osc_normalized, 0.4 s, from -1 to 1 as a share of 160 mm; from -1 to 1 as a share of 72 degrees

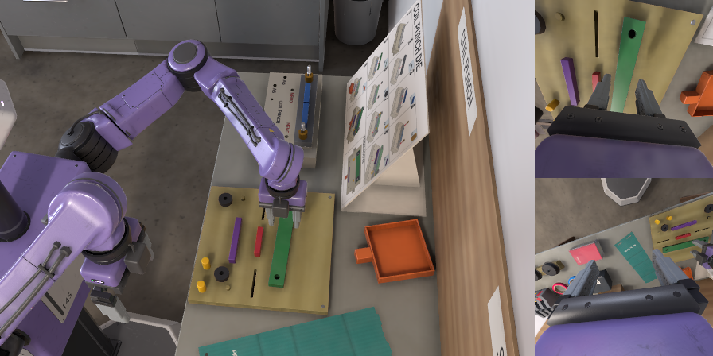R 346 -100 354, 0 1 -100, 1 100 1, 94. L 500 236 54, 0 0 -100, 100 7 0, 45. Base. Camera 677 -423 1148, -18 56 -81, 97 23 -6

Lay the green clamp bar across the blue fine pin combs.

[0.000, 0.000, 0.000, 0.000, 0.000, 0.000, -1.00, 0.002, -0.007, -0.008, 0.000, 0.000, 0.000, 0.05, 0.000, 0.000, 0.000]
